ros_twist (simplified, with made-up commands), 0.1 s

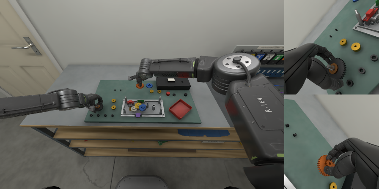R 619 17 98, -1 0 -100, 97 24 -1, 15, tips 12 26 104, 20 52 105, 6 55 105, -8 34 51, -18 34 46. L 476 248 61, 0 0 -100, -98 18 0, 51, tips 12 -8 104, 20 -71 105, 6 -72 105, -9 -36 47, -18 -35 43. Base. Head 0 49. Camera 133 2 557, 66 0 -75, 0 -100 0

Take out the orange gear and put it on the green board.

right_twist: {linear: {x: 0.001, y: 0.000, z: -0.127}, angular: {x: -0.02, y: 0.00, z: 0.05}}
right_gripper: {position: 0.000}
right_thumb: {thumb_x: 0.000, thumb_y: 0.000, thumb_z: 0.000}
right_index: {index_x: 0.000, index_y: 0.000, index_z: 0.000}
right_middle: {middle_x: 0.000, middle_y: 0.000, middle_z: 0.000}
right_ring: {ring_x: 0.000, ring_y: 0.000, ring_z: 0.000}
right_little: {little_x: 0.000, little_y: 0.000, little_z: 0.000}
left_twist: {linear: {x: 0.000, y: 0.000, z: 0.000}, angular: {x: 0.00, y: 0.00, z: 0.00}}
left_gripper: {position: 0.037}
left_thumb: {thumb_x: 0.000, thumb_y: 0.000, thumb_z: 0.000}
left_index: {index_x: 0.000, index_y: 0.000, index_z: 0.000}
left_middle: {middle_x: 0.000, middle_y: 0.000, middle_z: 0.000}
left_ring: {ring_x: 0.000, ring_y: 0.000, ring_z: 0.000}
left_little: {little_x: 0.000, little_y: 0.000, little_z: 0.000}
cmd_vel: {linear: {x: 0.000, y: 0.000}, angular: {z: 0.00}}
head: {pan: 0.00, tilt: 0.00}
